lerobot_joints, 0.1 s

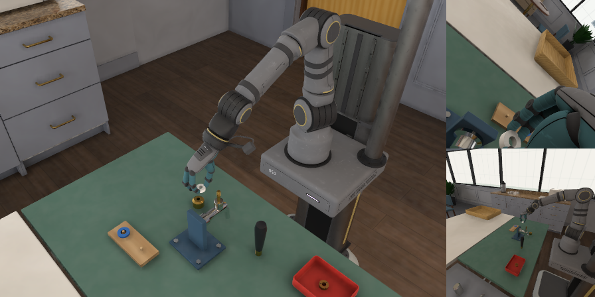R joints 110 3 108 117 -17 28 21, 489 -27 190, 0 0 -100, 98 -20 0, 16, tips 13 24 104, 20 52 105, 5 52 105. Torso joints 502. Base. Camera 943 517 899, -54 -55 -64, -72 70 0
{"j1.pos": 109.9, "j2.pos": 3.0, "j3.pos": 107.9, "j4.pos": 117.1, "j5.pos": -17.3, "j6.pos": 28.2, "j7.pos": 21.4, "grip.pos": 19, "thumb_x.pos": 12.7, "thumb_y.pos": 23.8, "thumb_z.pos": 104.3, "index_x.pos": 20.0, "index_y.pos": 51.6, "index_z.pos": 105.1, "middle_x.pos": 5.1, "middle_y.pos": 52.4, "middle_z.pos": 105.3, "t1.pos": 502.0, "forward.pos": 0.0, "left.pos": 0.0, "turn_left.pos": 0.0}

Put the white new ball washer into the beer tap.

{"j1.pos": 115.7, "j2.pos": 18.7, "j3.pos": 119.4, "j4.pos": 125.1, "j5.pos": -36.9, "j6.pos": 31.2, "j7.pos": 30.0, "grip.pos": 1, "thumb_x.pos": 13.1, "thumb_y.pos": 36.6, "thumb_z.pos": 100.9, "index_x.pos": 19.1, "index_y.pos": 46.7, "index_z.pos": 103.5, "middle_x.pos": 4.9, "middle_y.pos": 45.7, "middle_z.pos": 103.2, "t1.pos": 501.9, "forward.pos": 0.1, "left.pos": -0.2, "turn_left.pos": 0.0}
